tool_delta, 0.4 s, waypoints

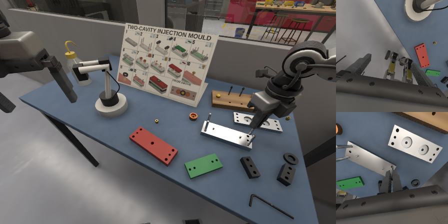R 283 327 269, 0 100 0, 95 0 31, 6. L -269 181 212, 0 100 0, 97 0 26, 110. Base. Camera 1252, 0 71 70, 100 0 0

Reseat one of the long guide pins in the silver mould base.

R498500507500504500494 L500500500 B500500500
